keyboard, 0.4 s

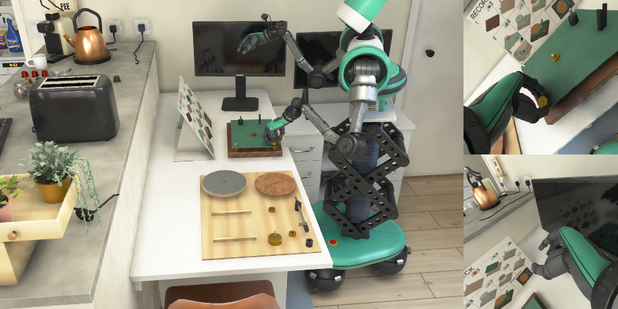R 37 653 2191, -68 64 -36, -47 -1 88, 20, tips 14 23 124, 15 71 126, 7 44 74, -10 40 66, -22 39 59. L 175 966 1820, -1 100 0, 99 1 -14, 19, tips 15 -29 124, 24 -62 125, 6 -63 125, -10 -41 57, -21 -41 51. Base. Camera 1034, -1 49 87, 100 2 0

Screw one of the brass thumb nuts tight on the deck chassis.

L> d1 s1 e18 x16 thumb -1 -1 0 ring 0 -2 -1 little 0 -1 -1
